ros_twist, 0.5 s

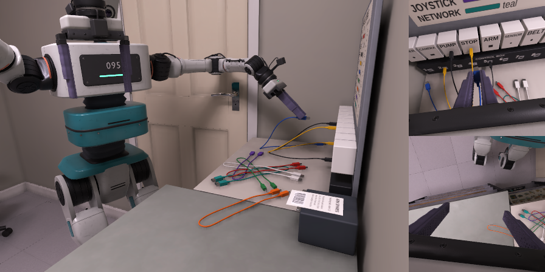R 351 -128 1133, 0 0 -100, 0 100 0, 128. L 538 530 986, 66 25 -71, 35 -94 0, 15. Base. Camera 1013 -391 1193, -71 64 -27, 68 73 -4

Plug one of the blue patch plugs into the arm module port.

right_twist: {linear: {x: 0.000, y: 0.000, z: 0.000}, angular: {x: 0.00, y: 0.00, z: 0.00}}
right_gripper: {position: 0.128}
left_twist: {linear: {x: 0.127, y: -0.055, z: -0.051}, angular: {x: 0.00, y: -0.02, z: -0.02}}
left_gripper: {position: 0.000}
cmd_vel: {linear: {x: 0.000, y: 0.000}, angular: {z: 0.000}}
